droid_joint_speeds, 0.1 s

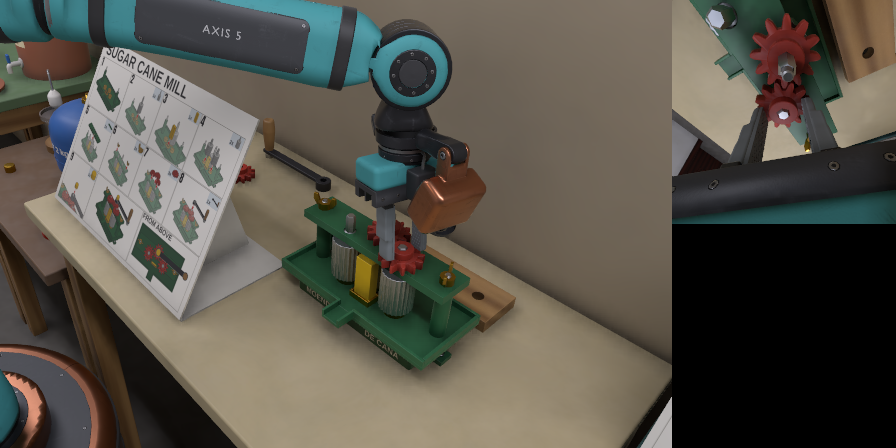R joints 38 10 89 -8 77 61, 606 -466 153, -2 -15 -99, 99 -14 0, 38. Base. Camera 172 -875 591, 51 64 -57, 80 -60 4

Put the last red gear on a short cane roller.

[-0.05, -0.03, -0.18, 0.09, 0.26, -0.08, 0.66, 0.000, 0.000, 0.00]
